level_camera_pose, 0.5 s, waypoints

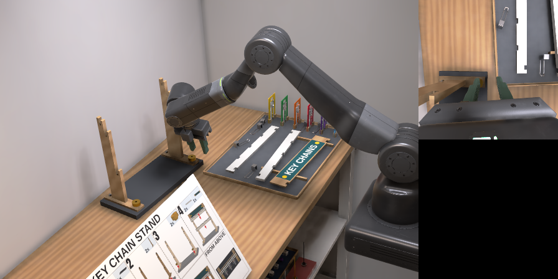R -117 1027 1687, 14 95 26, 87 0 -49, 38. Base. Camera 1107, -4 51 86, 100 8 0
R471757672514595526587500451038 B500500500

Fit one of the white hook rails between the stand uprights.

R508765682501600500584500445042
